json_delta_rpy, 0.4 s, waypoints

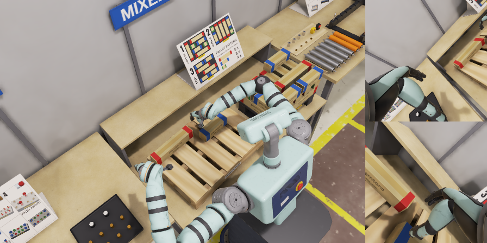R 596 -61 238, -1 0 -100, 100 2 -1, 65, tips 12 1 104, 17 78 105, 4 79 105. L 397 400 495, 0 0 -100, -100 0 0, 81, tips 13 10 103, 18 -89 104, 3 -90 105. Base. Camera -233 619 1674, 50 -35 -80, -67 -74 -9

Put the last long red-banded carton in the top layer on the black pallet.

{"right": {"position": {"x": 42.9, "y": 152.7, "z": -35.2}, "rotation": {"roll": 0.2, "pitch": -0.5, "yaw": 0.6}, "thumb": {"thumb_x": 0.0, "thumb_y": -0.8, "thumb_z": 0.7}, "index": {"index_x": -0.3, "index_y": 0.2, "index_z": 0.0}}, "left": {"position": {"x": -0.1, "y": 0.1, "z": -0.3}}}
